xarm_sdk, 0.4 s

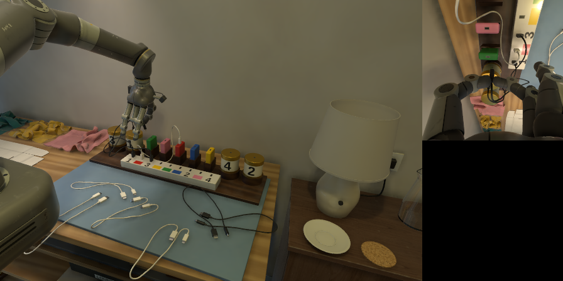R 779 190 190, 9 12 -99, -100 4 -9, 3, tips 0 -15 159, 30 95 177, 0 10 161, -30 94 177. Base. Camera -74 -423 627, 84 30 -45, 36 -93 4
arm.set_servo_cartesian([778.9, 189.7, 190.5, -174.9, 7.2, -91.4])
arm.set_gripper_position(15)
arm.move_thumb(0.0, -15.5, 159.3)
arm.move_index(30.3, 94.6, 176.8)
arm.move_middle(0.0, 10.5, 161.1)
arm.move_ring(-30.3, 93.8, 177.0)
base.move(0.0, 0.0, 0.0)

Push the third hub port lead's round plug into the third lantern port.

arm.set_servo_cartesian([781.1, 212.8, 229.9, -175.3, 8.7, -102.1])
arm.set_gripper_position(0)
arm.move_thumb(0.0, -9.5, 156.0)
arm.move_index(30.3, 94.0, 176.3)
arm.move_middle(0.0, 1.5, 156.0)
arm.move_ring(-30.3, 94.8, 176.0)
